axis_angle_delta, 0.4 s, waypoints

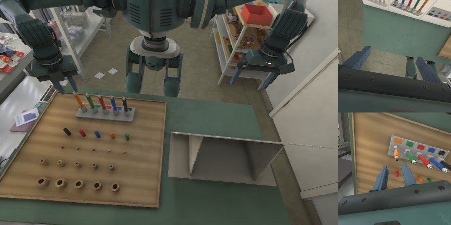R 451 -262 971, -1 -1 -100, -47 88 0, 32. L 393 396 1043, 0 0 -100, 0 -100 0, 110. Base. Camera 842 98 1420, -60 3 -80, -7 99 9

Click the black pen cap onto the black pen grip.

right position: 5.6 -1.1 -1.0; rotation: 0.01 0.00 1.00 47.1
left position: 0.0 0.0 0.0
base: 0.0 0.0 0.0
